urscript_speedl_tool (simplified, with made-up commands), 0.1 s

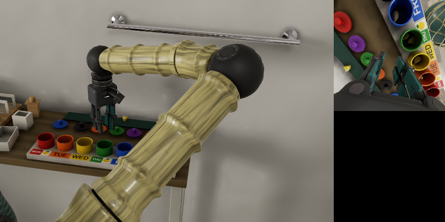R -180 637 1027, 0 100 1, -80 1 -61, 31. Camera 714, 2 49 87, 100 -5 0

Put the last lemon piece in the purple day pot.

speedl(in_tool([-0.110, -0.194, 0.041, 0.02, -0.01, 0.25]), a=5)
rq_move(185)
